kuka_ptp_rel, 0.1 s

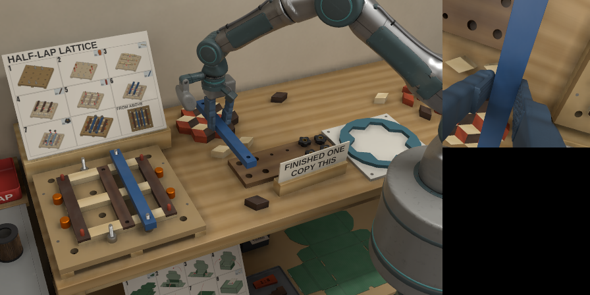R joints -40 50 78 -1 52 38, 534 425 142, 0 -1 -100, -4 100 -1, 29. Torso joints 298. Base. Camera -690 975 1077, 72 -34 -60, -41 -91 2

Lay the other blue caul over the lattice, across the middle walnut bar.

PTP_REL {A1 -0.28, A2 0.20, A3 -0.38, A4 0.18, A5 0.26, A6 0.80}
GRIP(0.2)
